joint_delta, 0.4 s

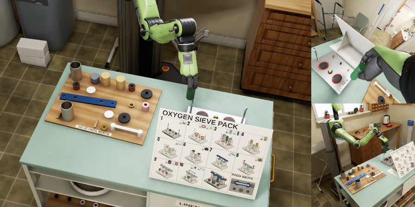R joints 51 15 84 -99 27, 671 -300 260, 6 10 -99, 83 -55 -1, 26, tips 15 26 124, 24 68 125, 6 66 125, -10 43 56. Torso joints 757. Base. Camera 1471 -1108 1500, -50 39 -78, 58 81 4

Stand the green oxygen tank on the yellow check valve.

R553414338629406486t501517495i499492498m500492497r500500501
